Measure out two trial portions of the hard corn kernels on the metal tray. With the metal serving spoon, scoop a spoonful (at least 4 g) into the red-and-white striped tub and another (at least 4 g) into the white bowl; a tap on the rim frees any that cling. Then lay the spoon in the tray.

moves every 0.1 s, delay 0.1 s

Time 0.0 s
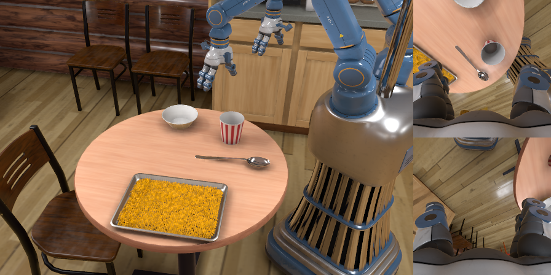C536 R565655623500600500427500432114t500428616i515570617m485570617e636569618 L513656553500600500573500568115t500572616i515429617m485429617e573563524

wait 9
R502499501 L500500499i500501500m500501500
R508498505 L501502494499497500500t500495500i500506500m500506500
R516497510 L503504487498494500500t500488500i500512500m500512500
R526495516 L505507480497490499500t500488500i500511500m500511500
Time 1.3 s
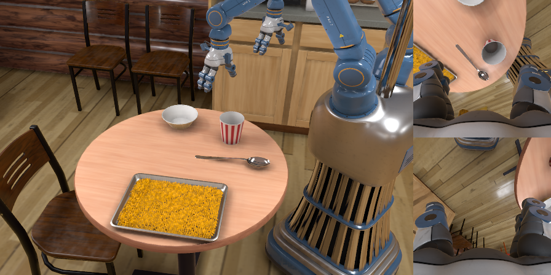C536 R569654625500600500427500432114t500428616i515570617m485570617e639567619 L513657551500600498570501571109t500567617i515435618m485435618e574563524

R534494521 L506511474496487499500t500490499i500511499m500511499
R536493523 L505513473496487499500t500490499i500511499m500511499
R536493523 L505514473496487498500t500489500i500511500m500511500
R536494523 L505515474496486498500t500488498i500512497m500512497
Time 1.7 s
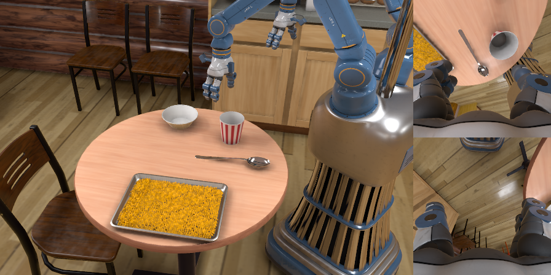C536 R582652633500600500427500432114t500428616i515570617m485570617e649563622 L515661541502600494557504582087t500556616i515447617m485447617e573563522

R536494523 L505517474496486498500t500488496i500512495m500512495
R536493522 L505518476496486498500t500488494i500513493m500513493
R536493522 L504519478496487498500t500487493i500513494m500513494
R536493523 L504521479497488498500t500488495i500512496m500512496
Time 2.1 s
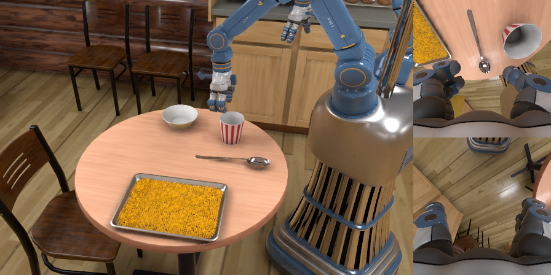C536 R600649644500600500427500432114t500428616i515570617m485570617e666559624 L517670529508599488537508593055t500540611i515463611m485463611e569566522

R535493523 L503523482498489498500t500489497i500512498m500512498
R532494520 L503523486498491498500t500490499i500511499m500511499
R527496517 L502521491498495499500t500494500i500506500m500505500
R520497512 L501515495499498500500t500495500i500505500m500505500
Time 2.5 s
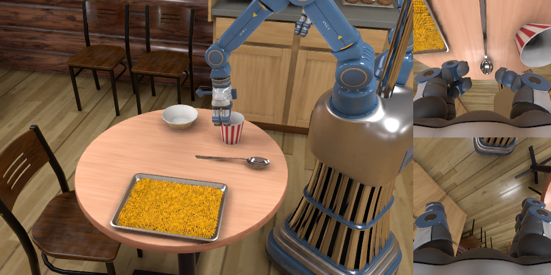C536 R614646652500600500427500432114t500428616i515570617m485570617e677557624 L518680522513598486525510596032t500529608i515474610m485474609e563570524

R513497508 L500510498500499500500t500495500i500504500m500504500
R506498504 L500505499t500497498i500503499m500503499
Lt500498500i500502500m500502500
Lt500497499i500502499m500502499
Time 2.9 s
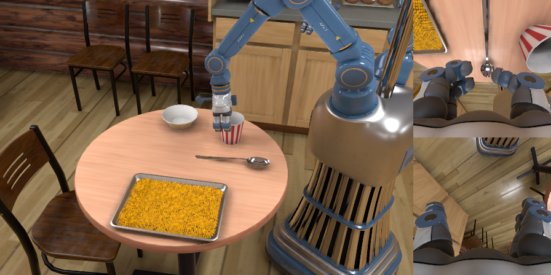C536 R618646654500600500427500432114t500428616i515570617m485570617e680557623 L518683522513598486524510597025t500525608i515477609m485477609e562572524

Lt500495498i500504498m500504498
L500500501t500499500i500501500m500501500
R500504500e499504499 L500504500i500500501e500504499
R500511500e500511499 L500511500e500511499
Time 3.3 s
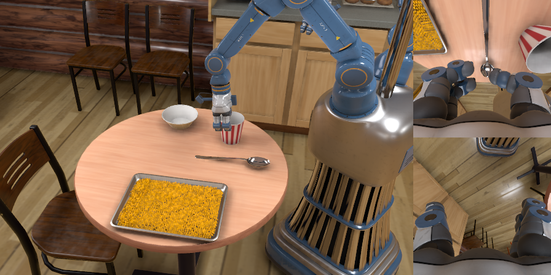C536 R618646654500600500427500432114t500428616i515570617m485570617e680557623 L517683522513598487524510597020t500522607i515479609m485479609e562572524

R501518499e500518499 L500518500e500518499
R501523500e499521500 L500523500e499522500
R500526500e498522501 L501526499e498523501
R500524500e499521501 L501524500e498522501
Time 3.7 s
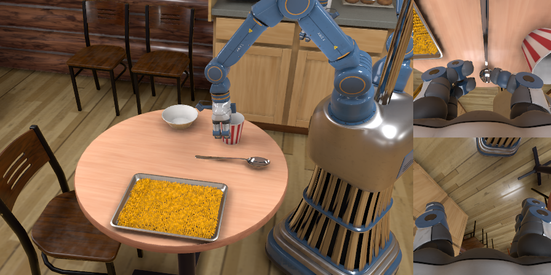C536 R618655654500600500427500432114t500428616i515570617m485570617e679563623 L517692522513598486524510597022t500523608i515479610m485479609e561579524

R500521500e500520500 L500521500e500520500
R500518500e501520500 L500518500e501520500
R500519499e501521500 L500519499e501520500
R501520500e501521500 L500520500e501520500
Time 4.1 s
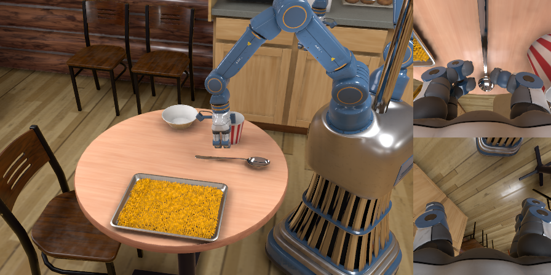C536 R618665654500600500427500432114t500428616i515570617m485570617e679575624 L518702522513598486524510597022t500523608i515479610m485479609e561591524

R500521500e500521500 L500521500e500521500
R500518500e501520499 L501518500e502519499
R500512500e503518498 L500512500e504515498
hold
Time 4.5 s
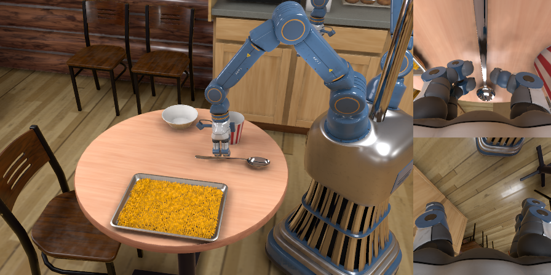C536 R618673654500600500427500432114t500428616i515570617m485570617e679584623 L518710522513598486524510597022t500523608i515479610m485479609e562599524

hold
hold
hold
hold
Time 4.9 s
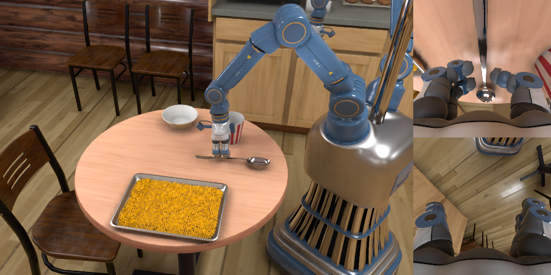C536 R618673654500600500427500432114t500428616i515570617m485570617e680584623 L517710522513598486524510597022t500523608i515479610m485479609e562599524

L501504499
L501507499
L501509499
L501510499
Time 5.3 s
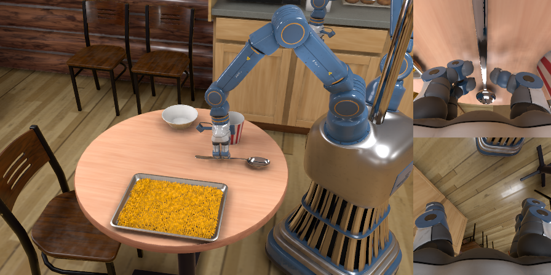C536 R618673654500600500427500432114t500428616i515570617m485570617e680584623 L518712522513598487524510597022t500523608i515479610m485479609e561600524

L501509499
L500507500
L500505500
L500503500
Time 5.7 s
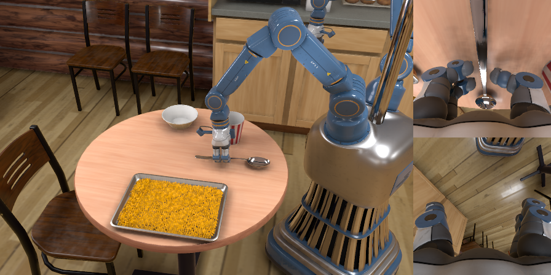C536 R618673654500600500427500432114t500428616i515570617m485570617e680584623 L518716522513598486524510597022t500523608i515479610m485479609e559602524

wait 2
L500500500t500498500i500503499m500502500
Lt500496500i500505499m500505500
Lt500495500i500505500
Lt500495500i500505500m500505500
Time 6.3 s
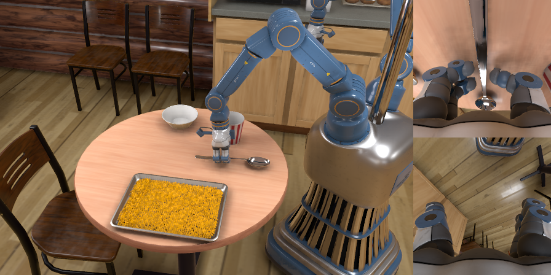C536 R618673654500600500427500432114t500428616i515570617m485570617e680584623 L518716522513598486524510597017t500521608i515482609m485481609e559602525

Lt500495500i500505500m500505500
Lt500495500i500506501m500505501
Lt500495501i500506503m500506503
Lt500495500i500506502m500506502
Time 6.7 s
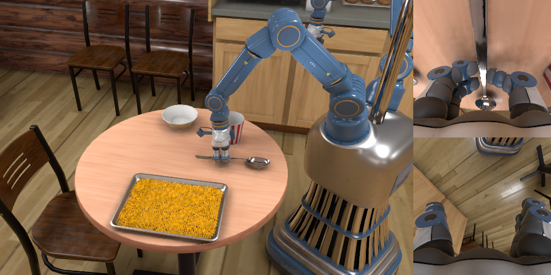C536 R618673654500600500427500432114t500428616i515570617m485570617e680584623 L518716522513598486524510597007t500515608i515487610m485486610e559602525

Lt500495500i500506500m500507500
Lt500499499i500502498m500502498
L501501500t500498498i500503497m500502497
Lt500497498i500503498m500502498
